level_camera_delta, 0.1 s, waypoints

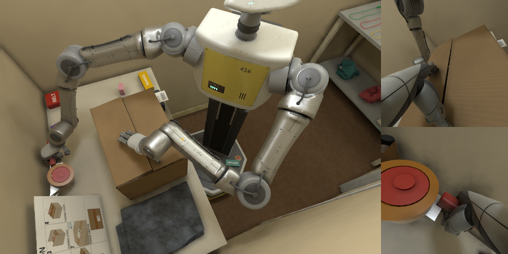R -650 1069 397, 0 100 2, -91 1 -41, 0, tips 23 65 115, 22 43 76, 6 40 70, -10 39 66. L -180 845 366, -1 100 0, 84 1 -55, 104, tips 6 39 114, 24 -143 112, 7 -143 112, -11 -143 108. Base. Camera 1886, 2 87 49, 100 -2 0

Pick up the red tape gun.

R499484504499503499501t501504497i500505487m499508497r499506489 L499504499500499499500t500498502i501501501m500502501r500500500 B500500500
